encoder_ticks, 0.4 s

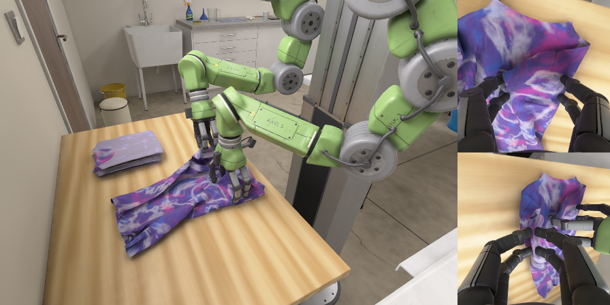R joints 5 -50 48 108 152 140 34, 278 -110 76, -4 42 -91, -8 90 42, 0, tips 19 -8 144, 18 8 144, -18 8 144, -18 -8 143. L joints -45 -42 47 97 45 -128 19, 254 24 21, 0 0 -100, -30 95 0, 86, tips 18 51 147, 18 -51 147, -18 -50 147, -18 51 147. Torso joints 746. Base. Camera 437 542 518, -27 -78 -57, -95 32 1
2105,1483,2597,3272,3780,3638,2436,0,19,-8,144,18,8,144,-18,8,144,-18,-8,143,1534,1571,2586,3150,2564,592,2260,86,18,51,147,18,-51,147,-18,-50,147,-18,51,147,746,0,0,2048

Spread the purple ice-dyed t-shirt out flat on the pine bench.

2106,1483,2597,3272,3781,3638,2435,0,18,13,132,18,-23,124,-18,-23,124,-18,23,124,1528,1578,2589,3140,2565,591,2271,98,18,60,147,18,-59,147,-18,-61,147,-18,60,147,746,0,0,2048
